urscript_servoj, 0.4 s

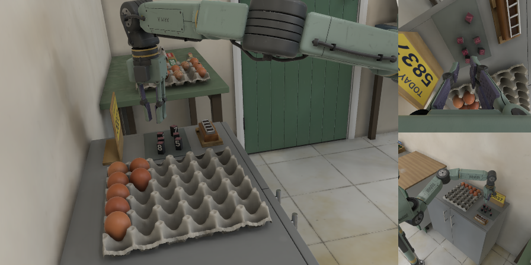R joints -26 109 95 72 71 91 56, 825 -114 111, 0 1 -100, -98 20 0, 23. Torso joints 610. Base. Camera 632 744 435, 9 -91 -41, -99 -6 -9
servoj([-0.4487, 1.8957, 1.6661, 1.2531, 1.2353, 1.5918, 0.9792])
rq_move(206)
set_torso([0.610])
set_base([0.000, 0.000, 0.0000])

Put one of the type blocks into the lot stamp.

servoj([-0.4597, 1.8888, 1.6689, 1.2703, 1.2421, 1.5785, 0.9762])
